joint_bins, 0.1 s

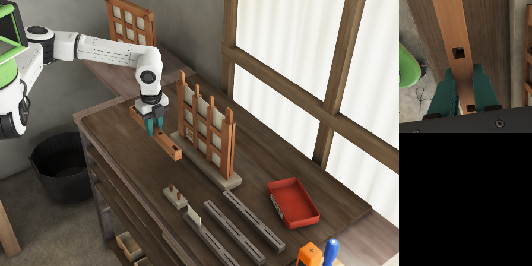R joints -39 86 102 97 -85 -78 54, 781 -86 1018, 0 0 -100, 92 -40 0, 24. Torso joints 544. Base. Camera -144 -819 1980, 66 40 -64, 51 -86 0

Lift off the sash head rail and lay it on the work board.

124 121 135 127 136 134 130 0 130 128 128 128
